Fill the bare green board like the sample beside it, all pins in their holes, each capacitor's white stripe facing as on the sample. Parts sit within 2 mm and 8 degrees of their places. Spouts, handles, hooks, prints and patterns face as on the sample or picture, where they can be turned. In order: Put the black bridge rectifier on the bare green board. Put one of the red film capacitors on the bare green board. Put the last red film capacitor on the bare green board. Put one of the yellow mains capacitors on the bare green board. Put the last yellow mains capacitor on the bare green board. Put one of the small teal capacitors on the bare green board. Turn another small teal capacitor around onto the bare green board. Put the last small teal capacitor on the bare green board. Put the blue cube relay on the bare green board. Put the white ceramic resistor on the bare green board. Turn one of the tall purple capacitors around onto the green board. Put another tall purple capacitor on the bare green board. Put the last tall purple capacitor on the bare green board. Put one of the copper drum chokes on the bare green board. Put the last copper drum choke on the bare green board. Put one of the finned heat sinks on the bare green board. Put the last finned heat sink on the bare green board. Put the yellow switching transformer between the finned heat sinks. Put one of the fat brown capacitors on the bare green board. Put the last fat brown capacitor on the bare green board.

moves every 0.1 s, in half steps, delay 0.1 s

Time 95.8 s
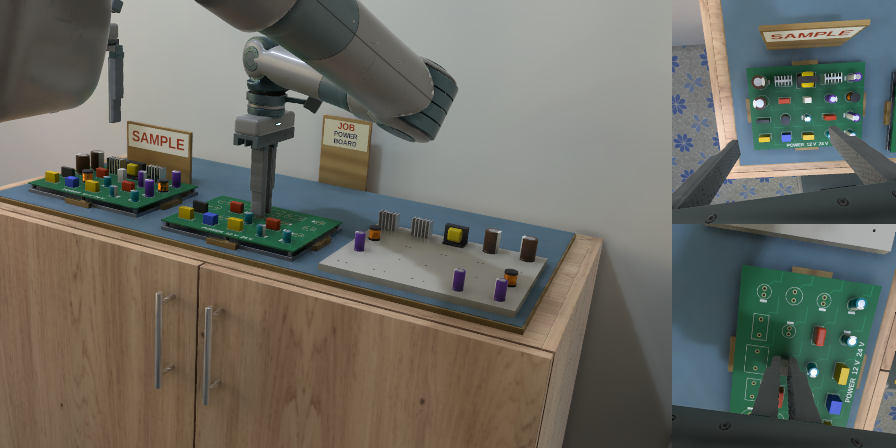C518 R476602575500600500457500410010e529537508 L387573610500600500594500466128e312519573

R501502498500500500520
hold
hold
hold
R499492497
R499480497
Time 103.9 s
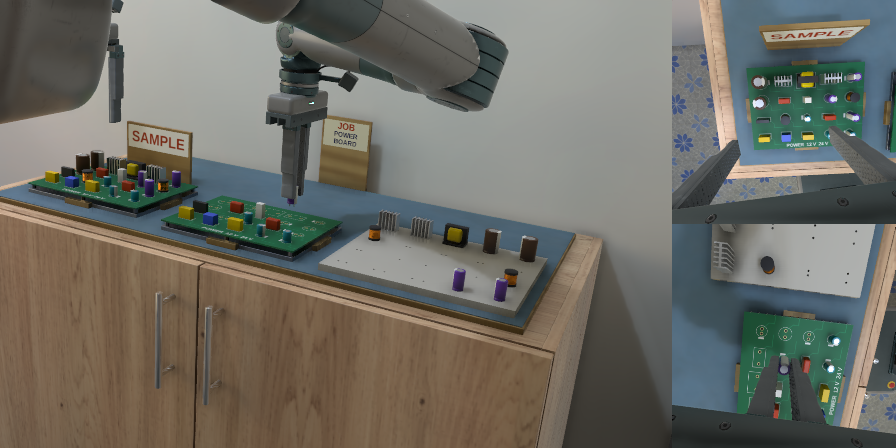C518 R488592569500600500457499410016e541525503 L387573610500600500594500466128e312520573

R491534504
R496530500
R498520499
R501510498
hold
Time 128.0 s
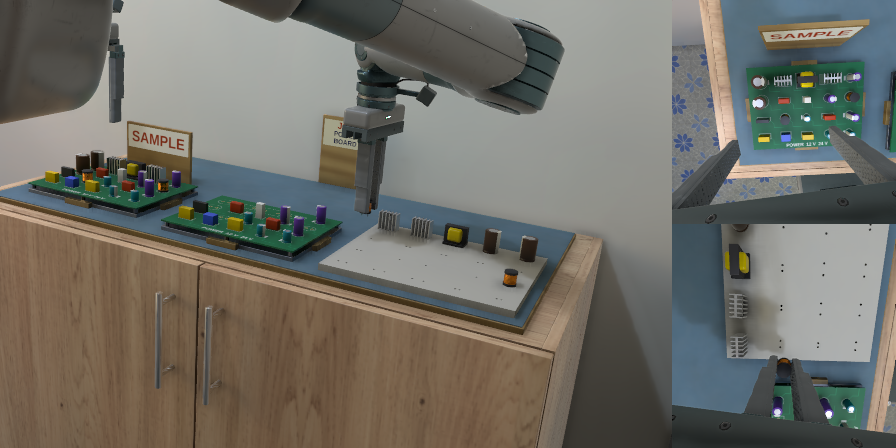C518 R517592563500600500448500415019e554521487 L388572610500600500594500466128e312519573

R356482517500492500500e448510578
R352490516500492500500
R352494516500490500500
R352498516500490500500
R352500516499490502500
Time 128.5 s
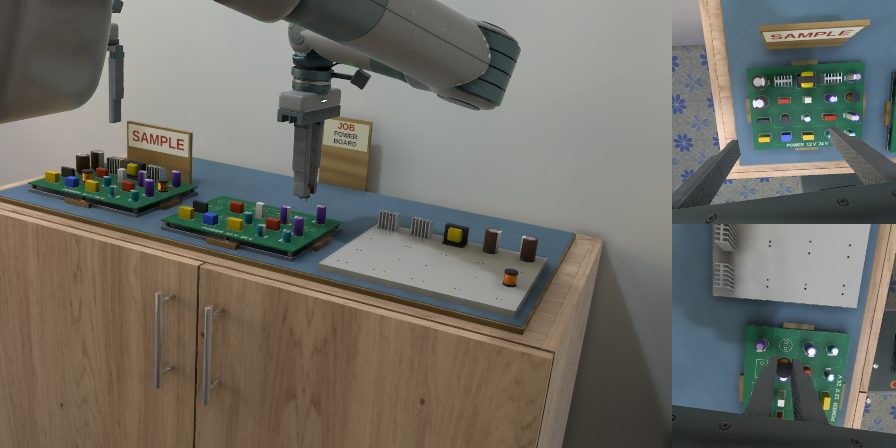C518 R492589567500600500453500412019e546523498 L387573610500600500594500466128e312520573

R352504516499492502500
R362514515499492502500
R376524514
R408540509502496501500
R443548505
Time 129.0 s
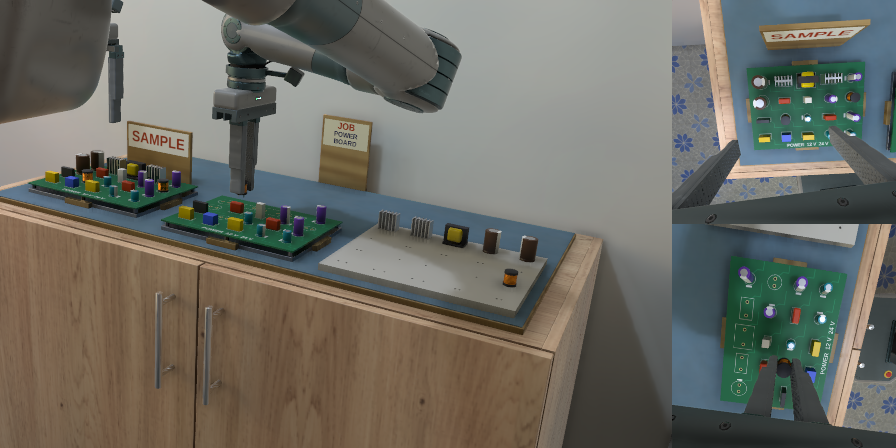C518 R465592570500600499457499410019e530528513 L387573610500600500594500466128e312520573

R472548501
R489538499
hold
hold
R501502498
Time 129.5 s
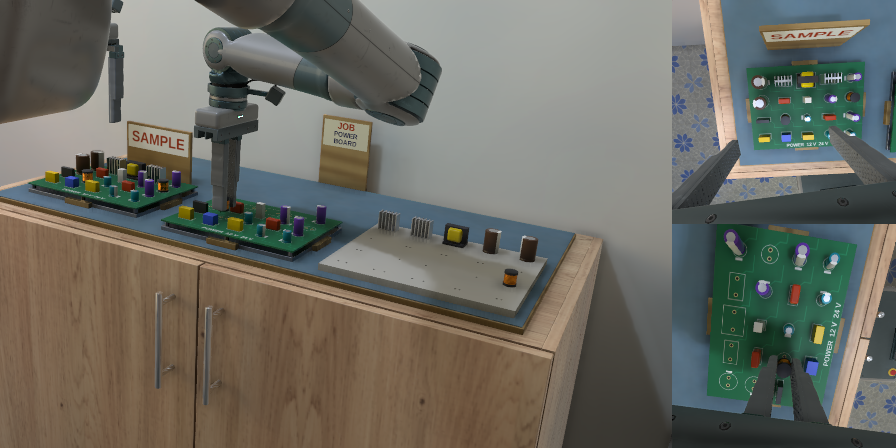C518 R460600571500600500458500409019e524533515 L387573610500600500594500466128e312520573

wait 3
R502500496
R502502496500502500500
R502506496
R502510496
R501512498
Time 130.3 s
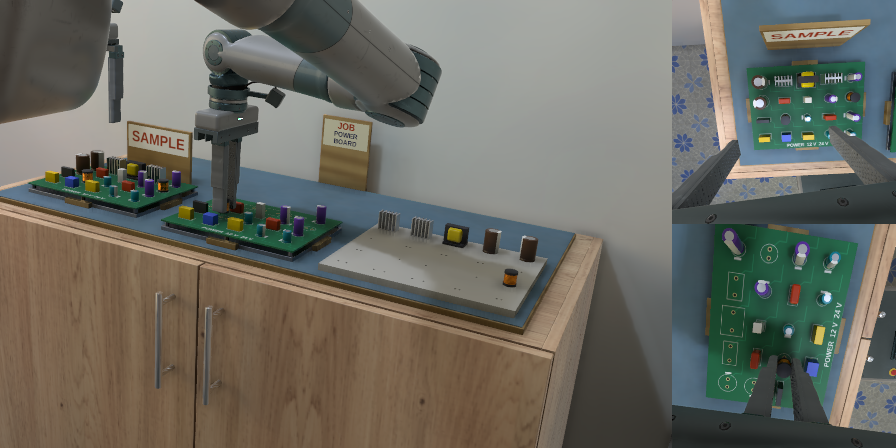C518 R460601570500600500457500410019e524534514 L387573610500600500594500466128e312520573

R501514498
R501512498
R501510498
hold
hold
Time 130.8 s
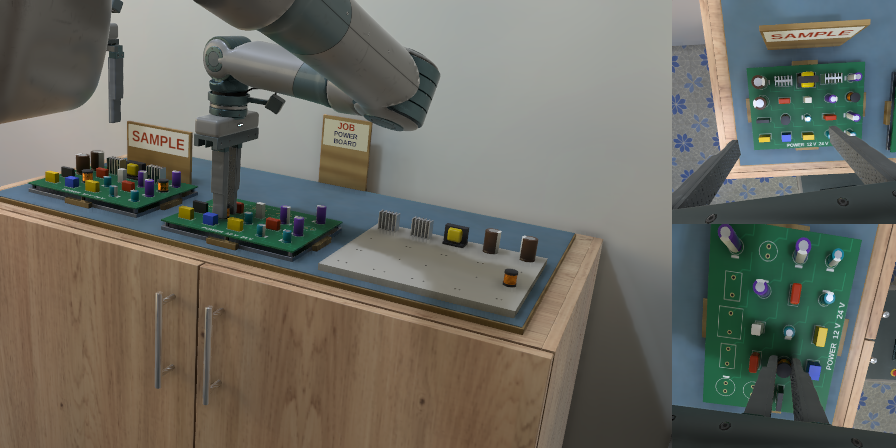C518 R460603571500600500457500410019e524535514 L387573610500600500594500466128e312520573

R502502496500500500514
hold
hold
hold
R499496497
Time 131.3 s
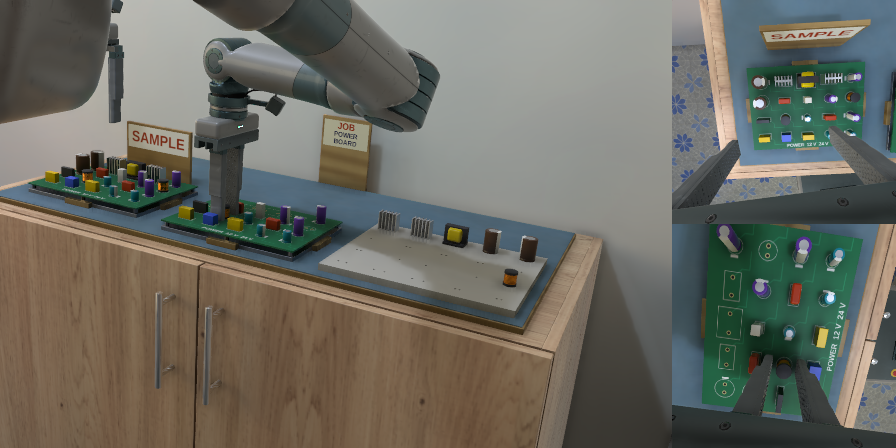C518 R460604571500600500457500410033e524535514 L387573610500600500594500466128e312520573

R499488497
R499474497
R504454497
R509438496e513464509
R534436484
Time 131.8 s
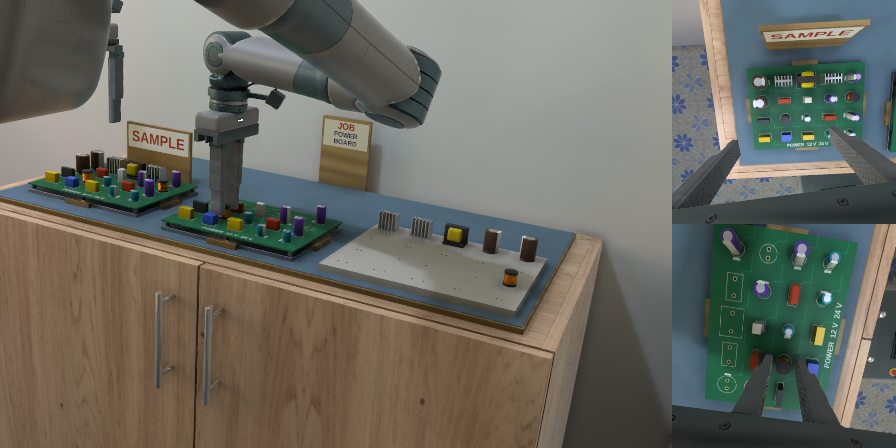C518 R460599570500600500457500410033e525532515 L387573610500600500594500466128e312520573

R568448469
R601466453
R626480442
R638490437
R640494436
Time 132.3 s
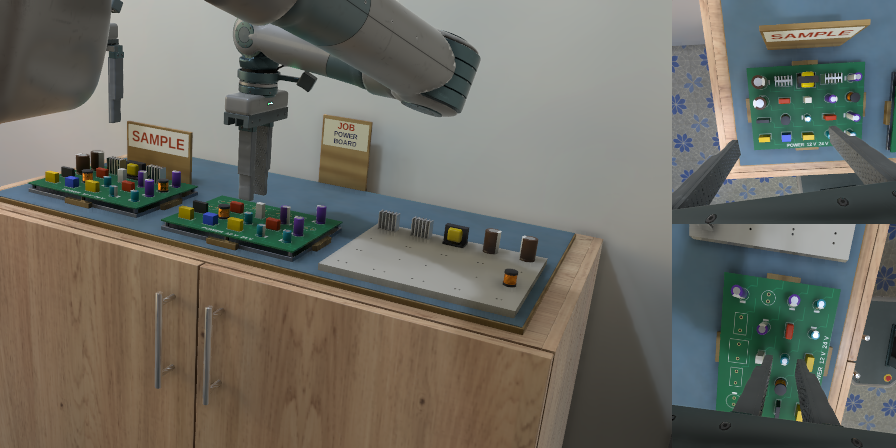C518 R478592563500600500457500410033e540527504 L387573610500600500594500466128e312520573

R643498435
R641498434
R641500434
R641498434e570464390
R643498435
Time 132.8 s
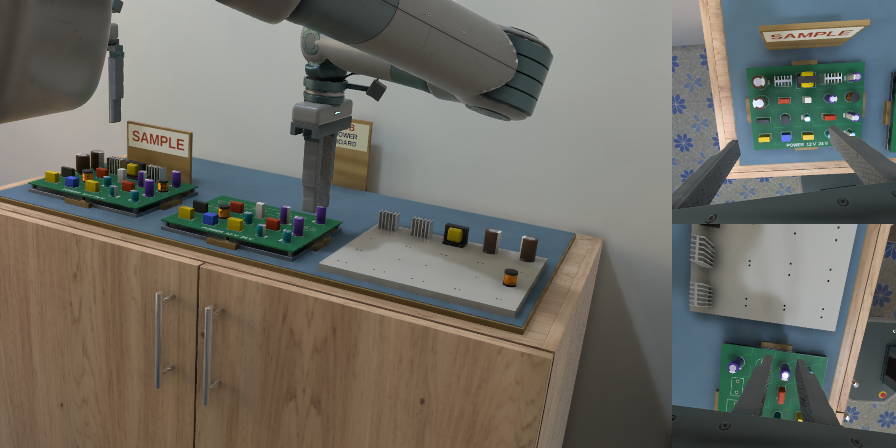C518 R505592551499600500457500410033e556523482 L387573610500600500594500466128e312520573

R643498435
R643498435
R642498437
R643498435
R641498434
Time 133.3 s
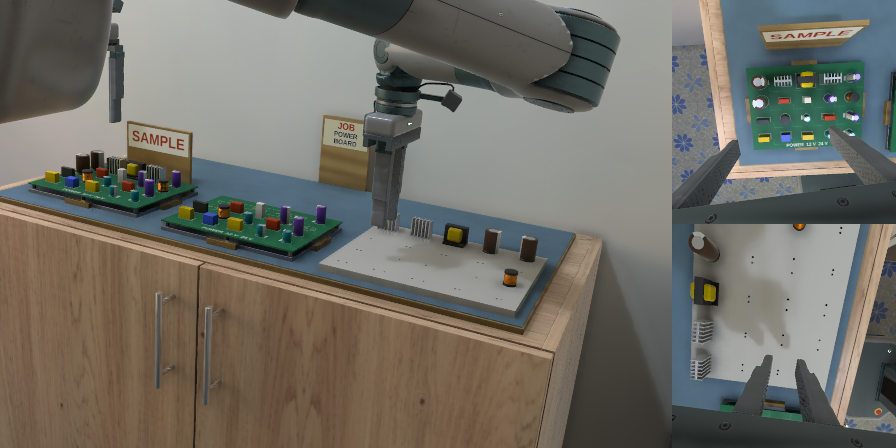C518 R533592539499600500457500410033e565516461 L388573610500600500594500466128e312519573

R641498434
R640498436
R640500436
R640504436
R631516440
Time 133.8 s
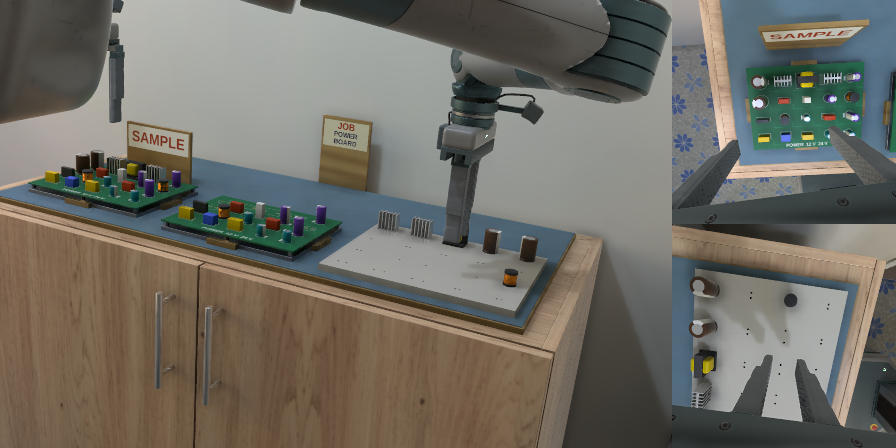C518 R557592529499600500457499410033e569511447 L388572610500600500594500466128e312519573

R614532446e503488461
R583548461
R548560476
R522556489
R506546494
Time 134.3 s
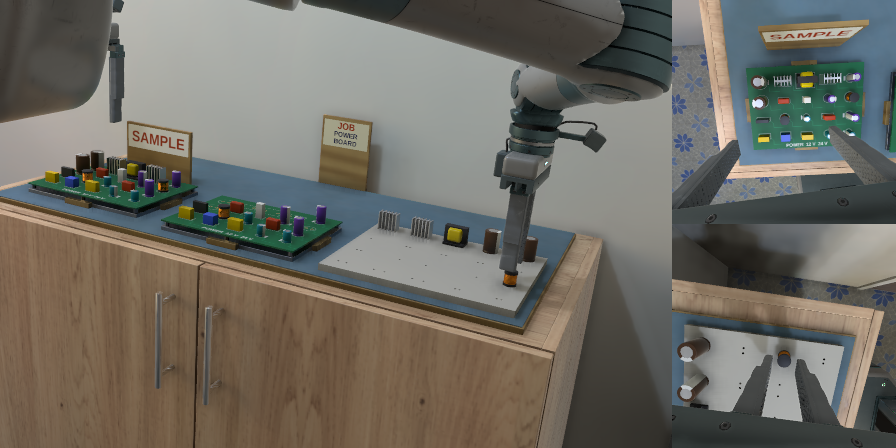C518 R575600521499600500457499410033e570509439 L388572610500600500594500466128e312519573

R499530497
hold
hold
hold
hold
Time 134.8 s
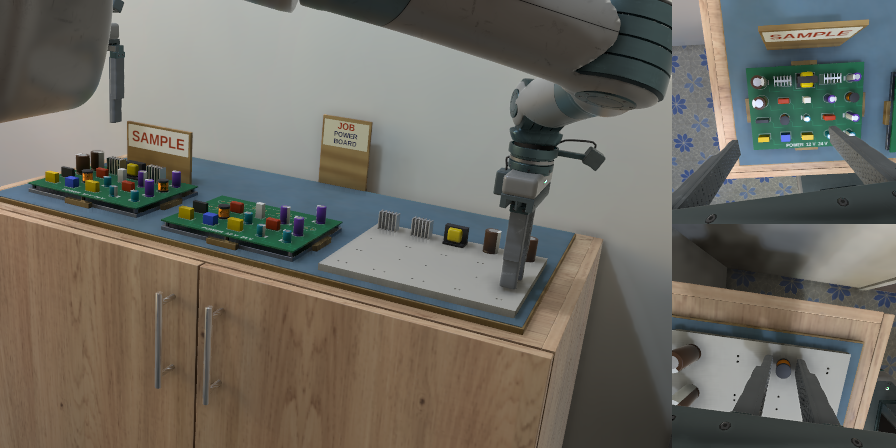C518 R576605520500600500457500410033e569511439 L388572610500600500594500466128e312519573

hold
hold
R497496501
R496496500
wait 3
R498498499500500500483
hold
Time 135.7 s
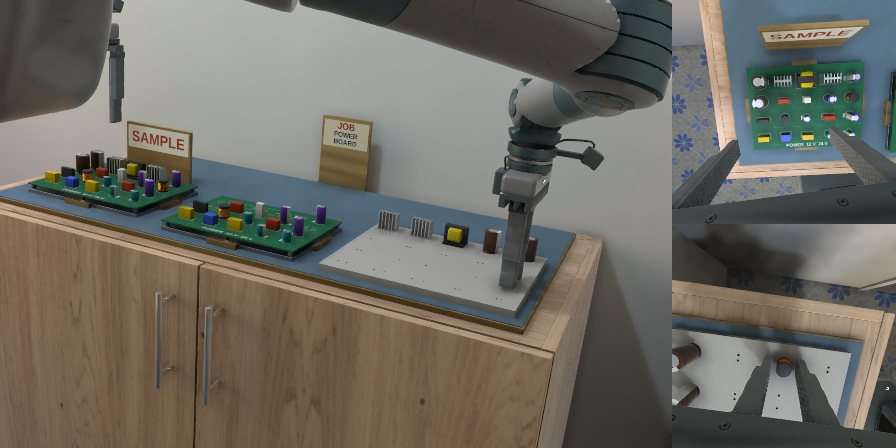C518 R575605521500600500457500410033e569511440 L388572610500600500594500466128e312519573

hold
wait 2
R498488499
R498474499
R496454500
R492434502
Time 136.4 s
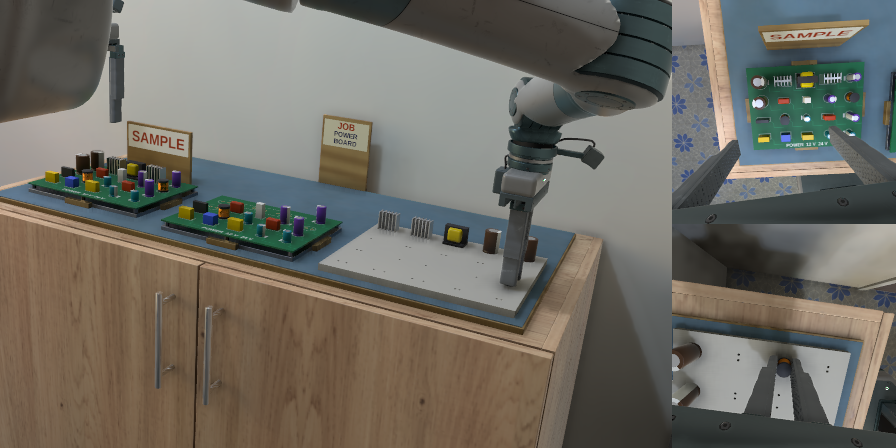C518 R575603521500600500457499410019e569510439 L388573610500600500594500466128e312519573

R469430515
R436438533
R406454551
R386470563e495514568
R377482569e491520579
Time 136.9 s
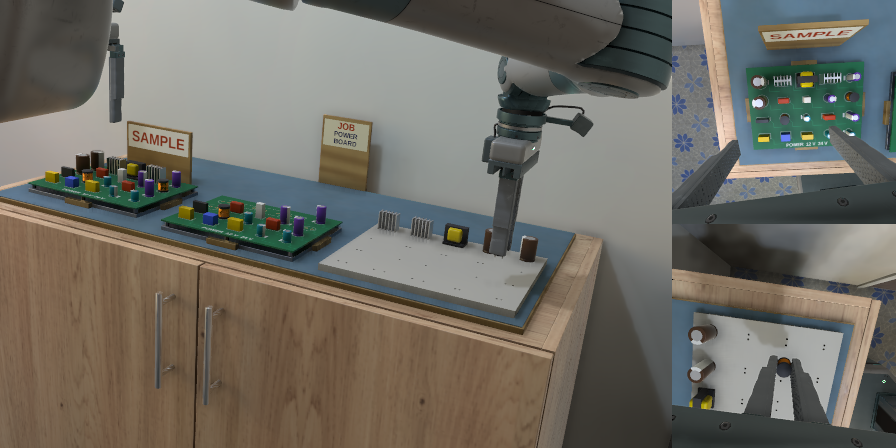C518 R566593526500600500457500410019e569509443 L388572610500600500594500466128e312519573

R375490570e486524588
R373494569500500500500e481528592
R371496568
R371498568
R370498570
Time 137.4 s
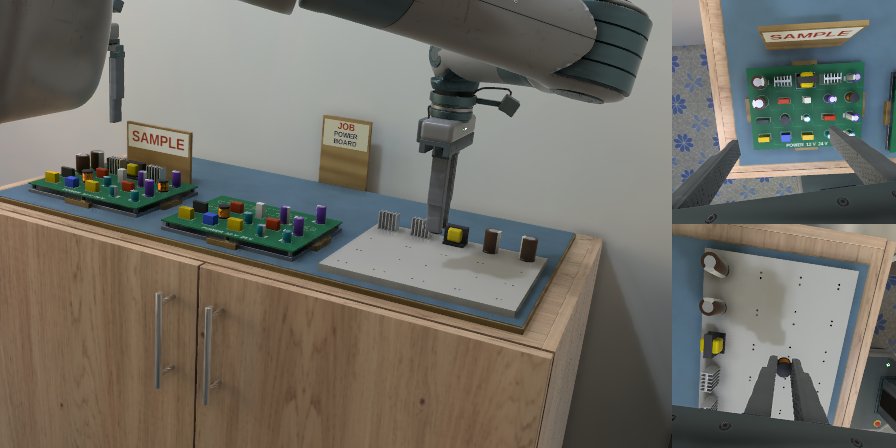C518 R543591539500600500457500410019e566514460 L388572610500600500594500466128e312519573

R372498571
R372498571
R372498571
R373500569e443526612
R376506567e438526608
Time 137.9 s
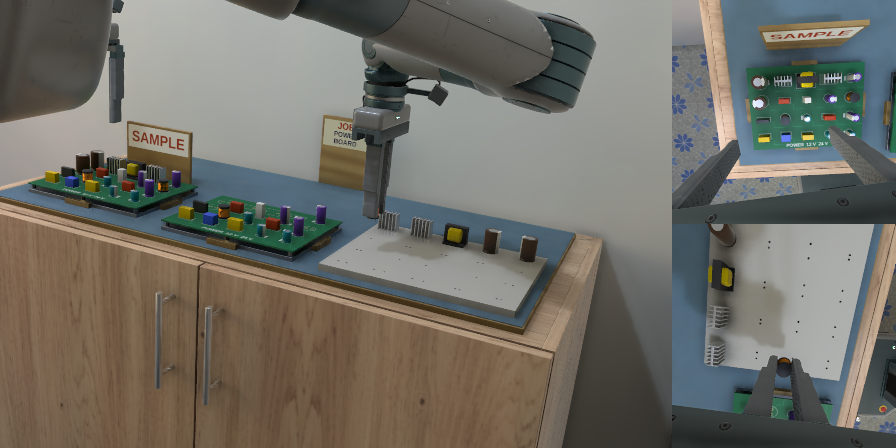C518 R518591553500600500457500410019e558520480 L388573610500600500594500466128e312519573

R384512562e438522600
R404524550
R430536537
R459540521
R479538509
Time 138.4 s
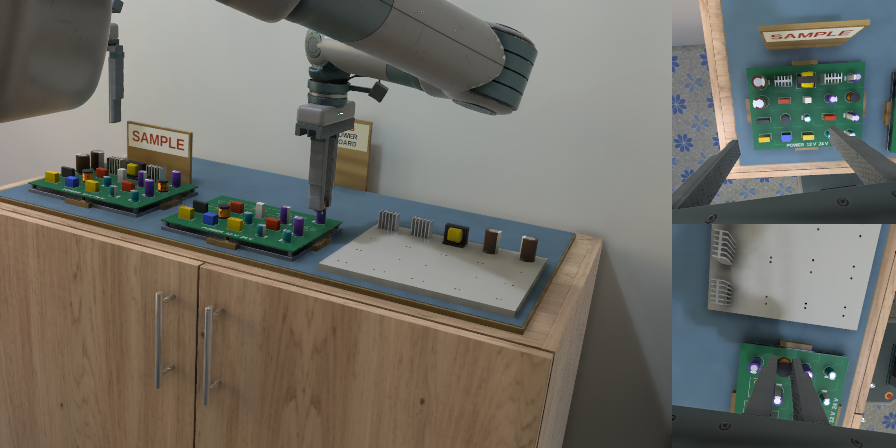C518 R500594563500600499457499410019e549524493 L387573610500600500594500466128e312519573

R492526502
hold
hold
hold
hold
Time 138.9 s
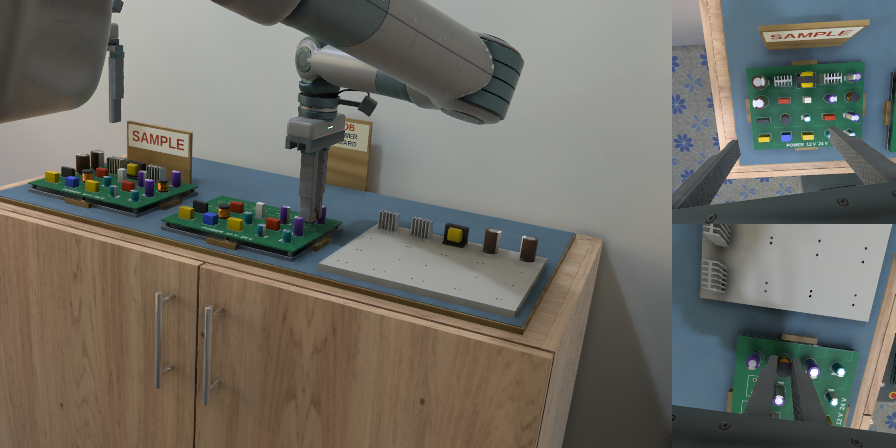C518 R498600564500600500457500410019e547527495 L387573610500600500594500466128e312519573

hold
hold
R501498498
R504500497
hold
hold
R499498497
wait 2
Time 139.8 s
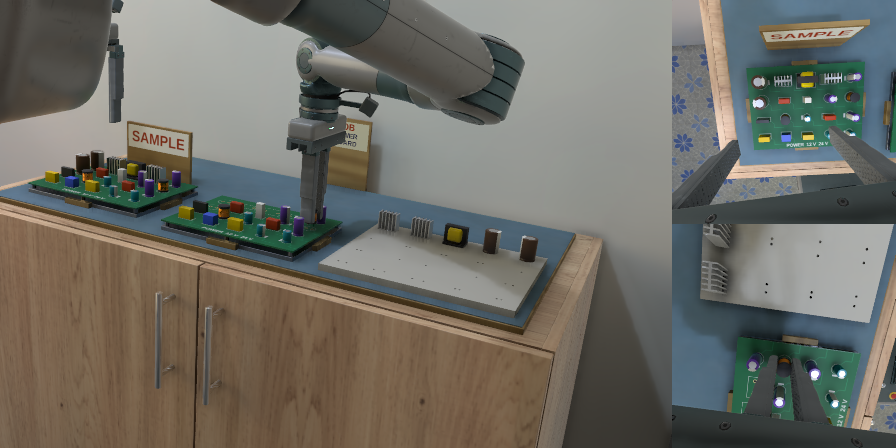C518 R498600564500600500457500410019e547527494 L387573610500600500594500466128e312519573

hold
R499500497
R499504497500502500500
R499508497
R499512497
R500514500
R501514498
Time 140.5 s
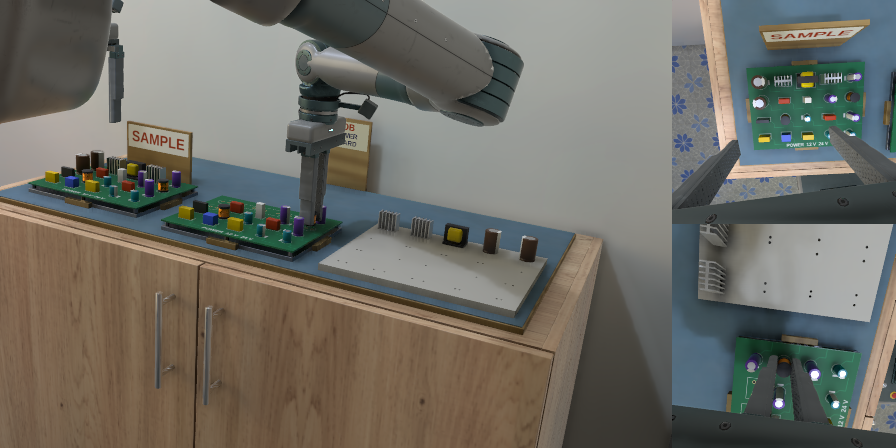C518 R498601564500600500456500410019e547527494 L387573610500600500594500466128e312519573

R501512498
hold
R499502497
hold
hold
R499502497500500500512
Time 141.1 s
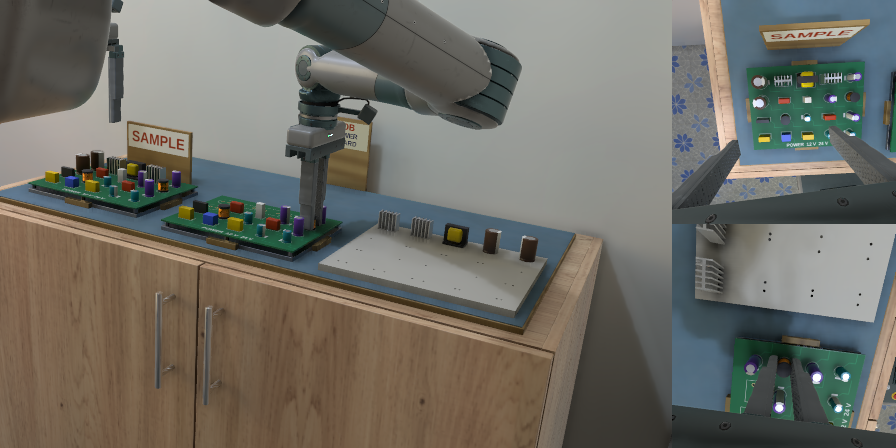C518 R498603564500600500456500410019e546528494 L387573610500600500594500466128e312519573

hold
hold
hold
R499494497
R501480498
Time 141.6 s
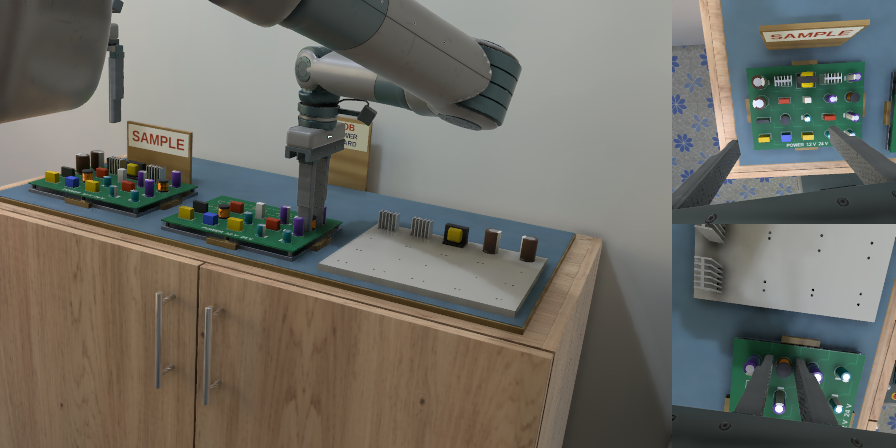C518 R498604564500600500456500410031e546529494 L387573610500600500594500466128e312519573

R501462498
R501440498
R507422499
R530408503
R559408505
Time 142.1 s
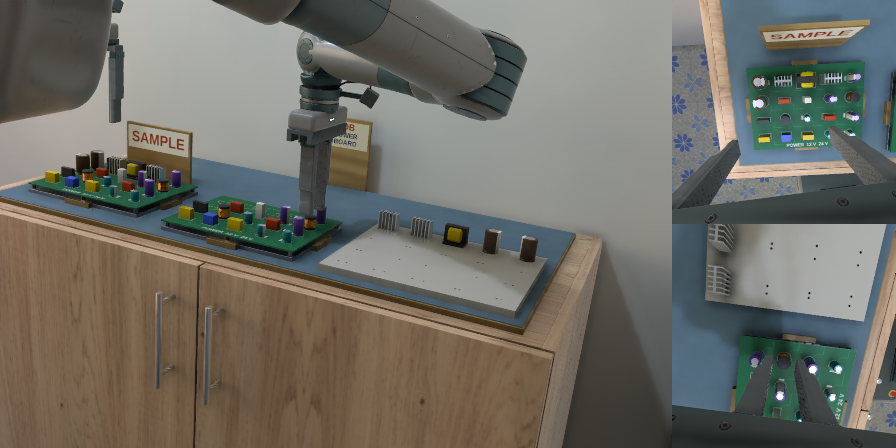C518 R499593564500600500456500410031e548524495 L387573610500600500594500466128e312519573

R591424509500502500500
R615444511
R632466513
R638482515500502500500
R640494515
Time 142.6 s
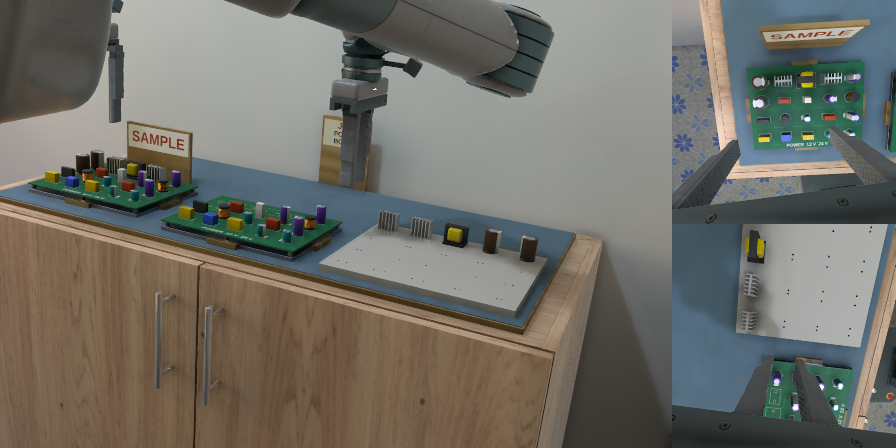C518 R520583567500600500455499411031e554516489 L387573610500600500594500466128e312519573

R640504515501502498500e515482481
R638516515501502498500e510484490
R626532512e503498495
R589562508501502498500e495518502
R551584503
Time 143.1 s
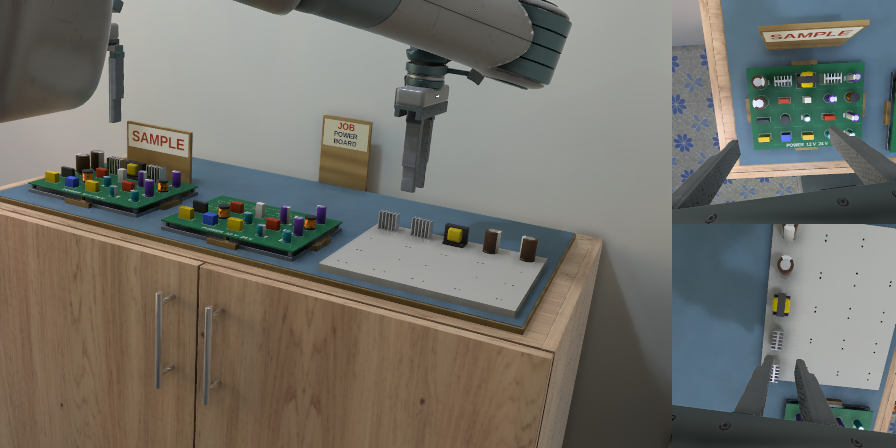C518 R543585570499600499454499411031e556514486 L387573610500600500594500466128e312519573

R521590500
R505580498
R501560498
R499540497
R499522497
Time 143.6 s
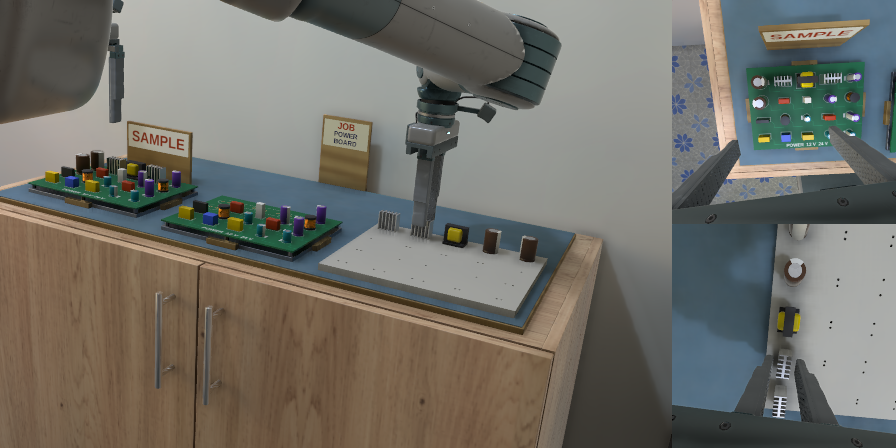C518 R547600571500600500454500411031e555520486 L387573610500600500594500466128e312520573

hold
hold
hold
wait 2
R498498499500500500483
hold
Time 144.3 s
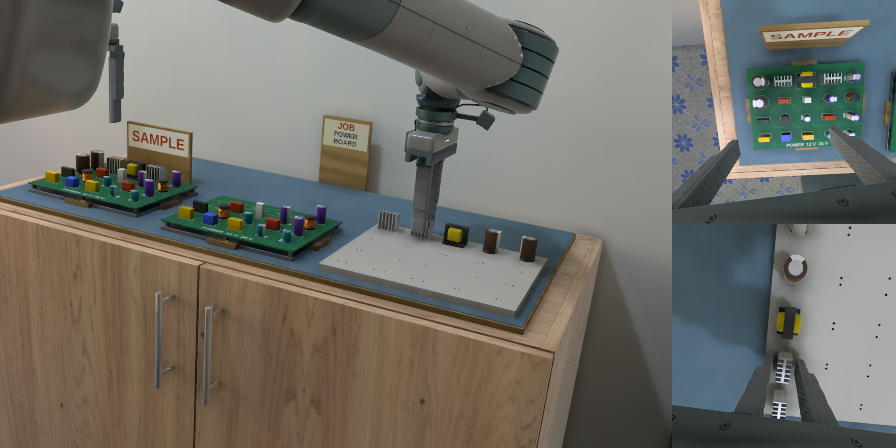C518 R547603570500600500454500411031e554522486 L387573610500600500594500466128e312520573

hold
hold
hold
R499486497500500500495
R499472497
R498450499
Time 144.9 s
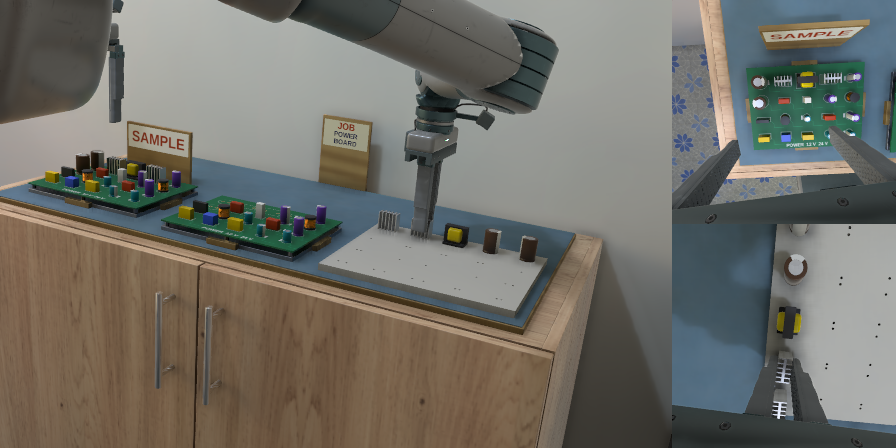C518 R547602570500600500454500411018e554521486 L388573610500600500594500466128e312520573

R494432499
R471422502
R442422507
R411436513500498500500
R388454516e480488541
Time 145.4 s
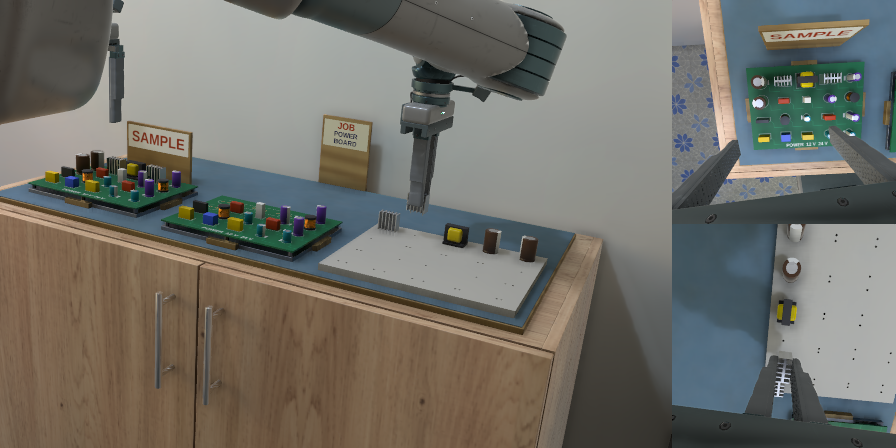C518 R541589572500600500454500411018e555516487 L388572610500600500594500466128e312520573

R377472517500496500500
R371482518
R370492517499496502500
R368496516
R368500516
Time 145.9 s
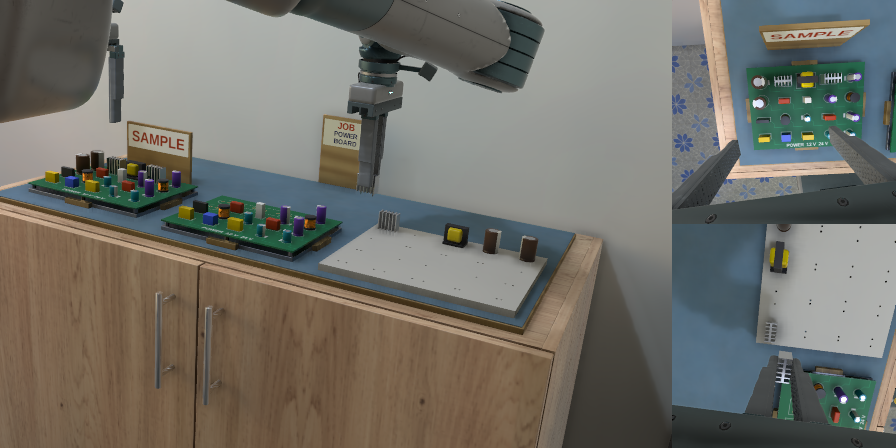C518 R517585575500600500456500410018e549517496 L387573610500600500594500466128e312519573

R370504517500496500500
R375516516
R385530514
R415546510
R449556506
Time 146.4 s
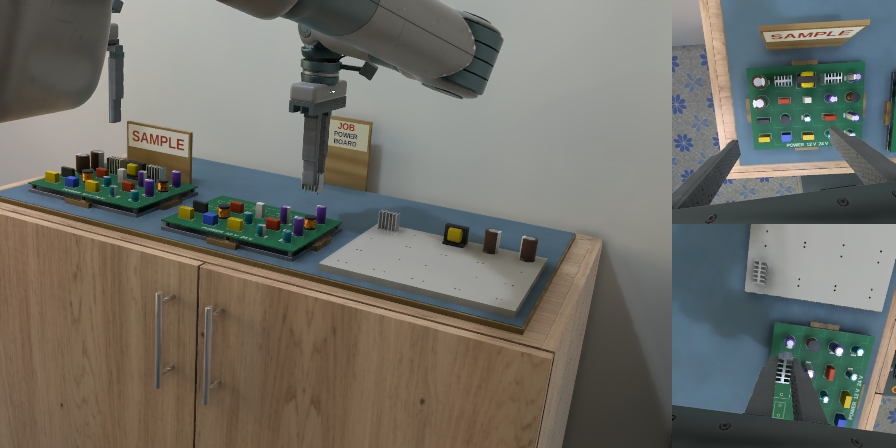C518 R494589578500600500458500409018e539522506 L387573610500600500594500466128e312519573

R477554501e479526509
R494544499e489518503
R499528497
hold
hold
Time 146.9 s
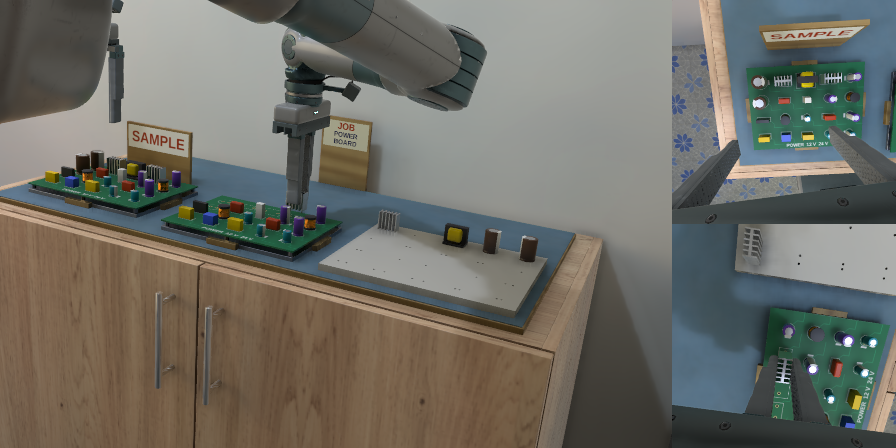C518 R491597579500600500458500409018e537526507 L387573610500600500594500466128e312520573

hold
hold
R501500498
R501502498
R501506498
R499508497
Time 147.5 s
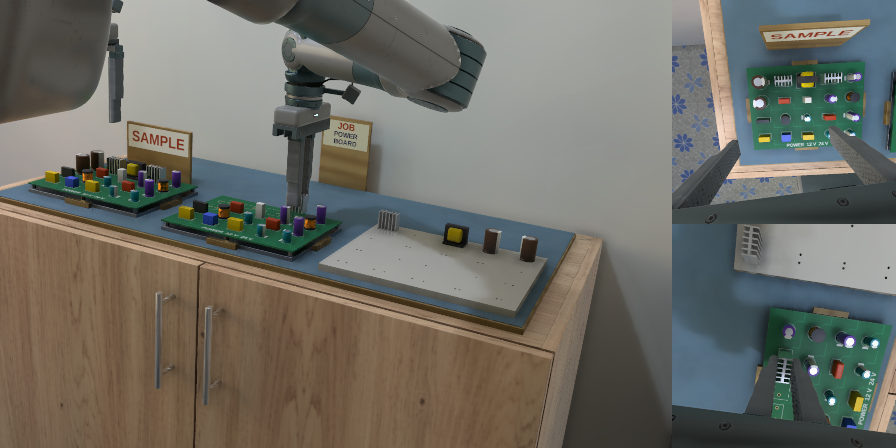C518 R491598579500600500457500409018e537526507 L387573610500600500594500466128e312519573

R499512497
R499514497
R499514497
hold
R501504498
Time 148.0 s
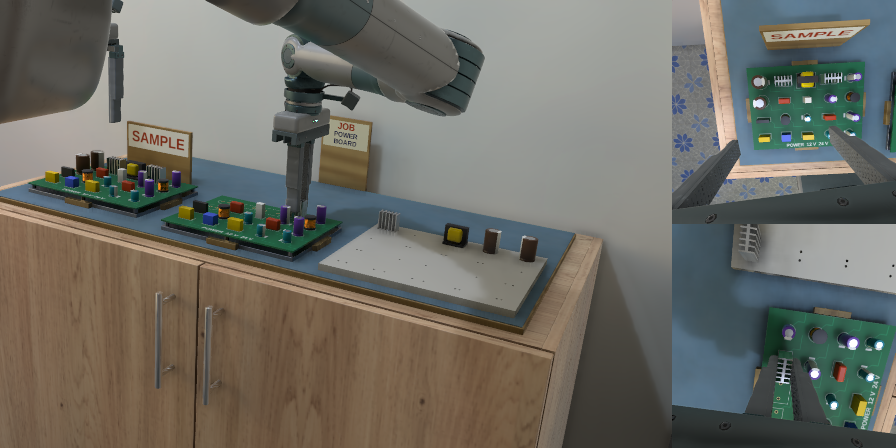C518 R491601579500600500458500409018e537527507 L387573610500600500594500466128e312519573

hold
hold
R501502498500500500513
hold
hold
hold
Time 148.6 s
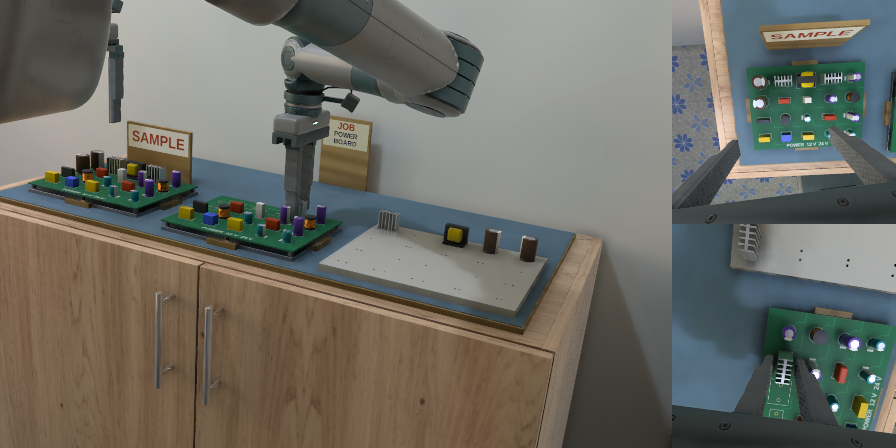C518 R491601579500600500458500409031e536528507 L387573610500600500594500466128e312520573

R499492497
R499478497
R501460498
R505440498
R520428497
R550428496
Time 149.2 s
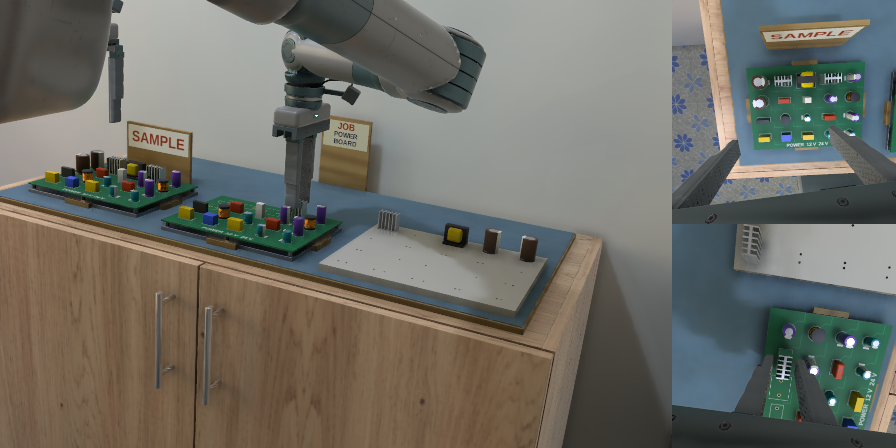C518 R492596579500600500458500409031e538524507 L387573610500600500594500466128e312519573

R581438494
R607456493
R618472492
R627486493
R628496491
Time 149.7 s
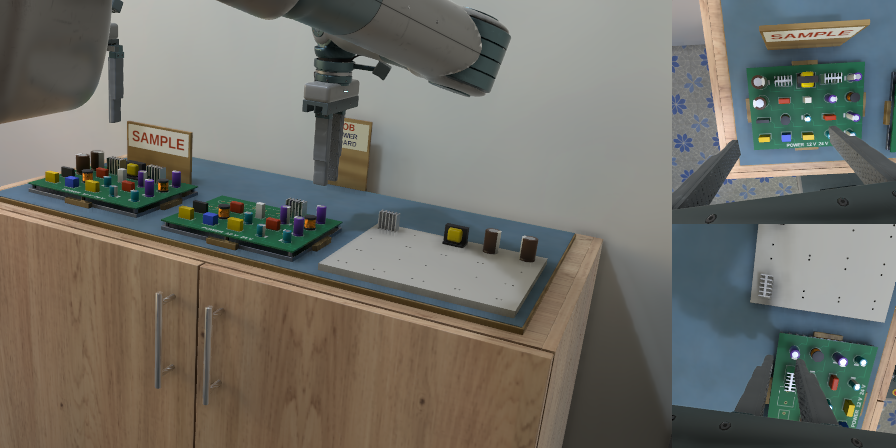C518 R506586578500600500458500409031e544519502 L387573610500600500594500466128e312520573

R628504491e531484465
R617520491e524492470
R593546492
R562570495
R534578496
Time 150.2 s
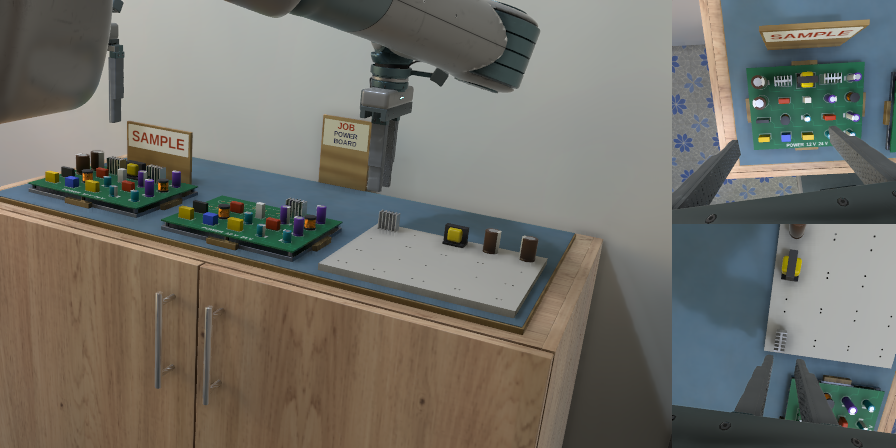C518 R530590577500600499458499409031e550518494 L387573610500600500594500466128e312519573

R514572499
R504554497
R499538497
hold
hold
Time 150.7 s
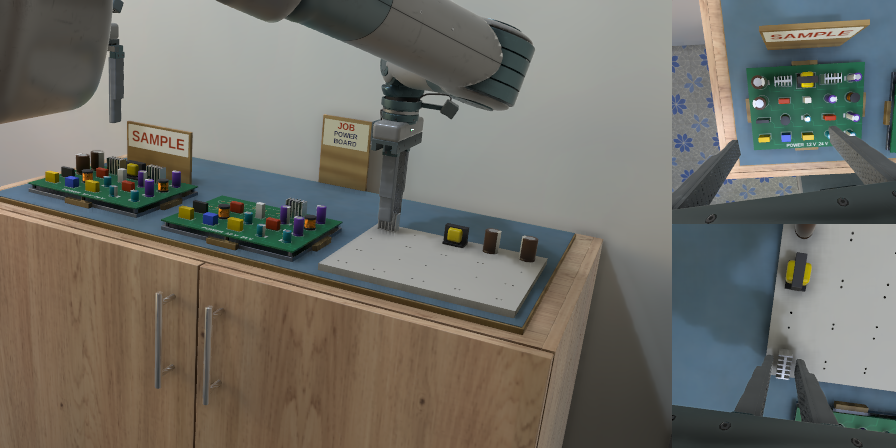C518 R533602577500600499458499409031e549523494 L387573610500600500594500466128e312519573

hold
hold
hold
R499498497500500500483
hold
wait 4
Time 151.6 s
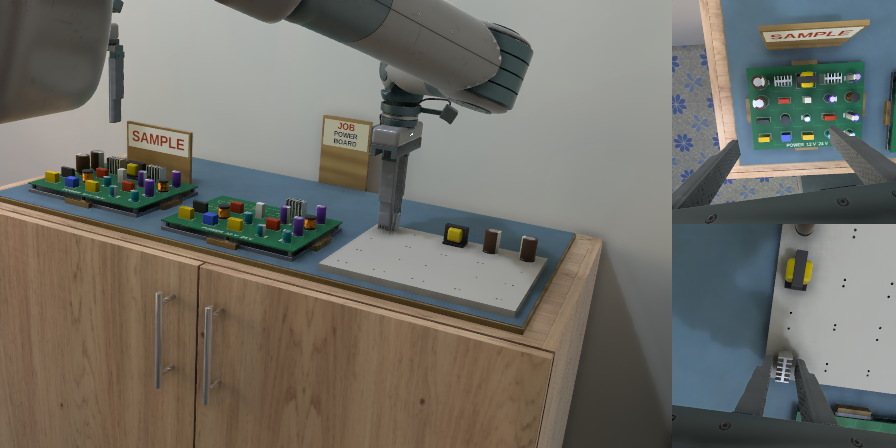C518 R533603577500600500458500409031e549523494 L387573610500600500594500466128e312519573

hold
hold
R500492500500500500495
R500478500
R498460499
R494440499
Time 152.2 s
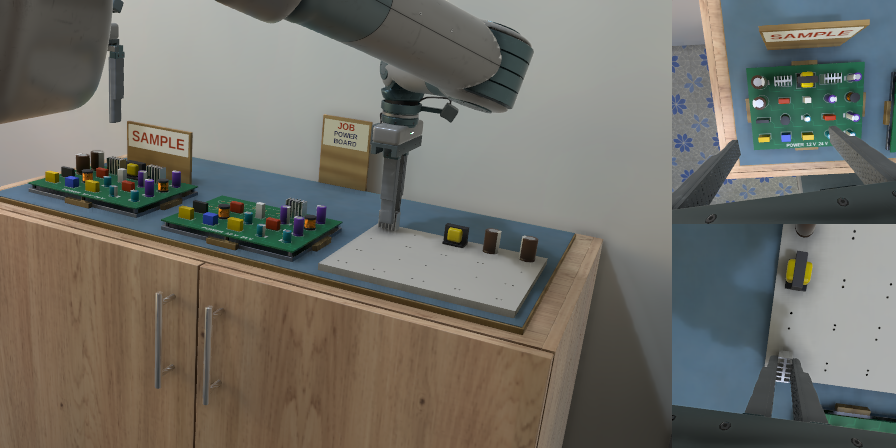C518 R533601577500600499458500409018e549523494 L387573610500600500594500466128e312519573

R477428501
R443428508
R409438516e479476543
R381456521
R366472524
